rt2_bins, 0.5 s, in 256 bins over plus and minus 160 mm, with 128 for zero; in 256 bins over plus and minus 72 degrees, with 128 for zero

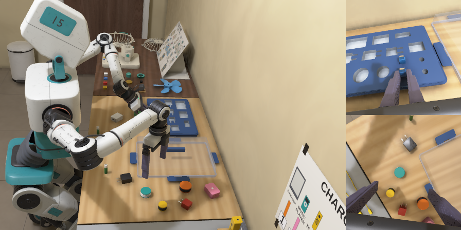R 399 -400 162, 0 0 -100, 71 71 0, 128. L 534 79 49, 69 -12 -71, -17 -98 0, 17. Base. Camera 70 -1399 1091, 30 78 -55, 95 -29 10

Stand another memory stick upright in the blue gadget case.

0 128 128 128 128 128 128 80 128 128 126 128 128 128 192 128 128 128
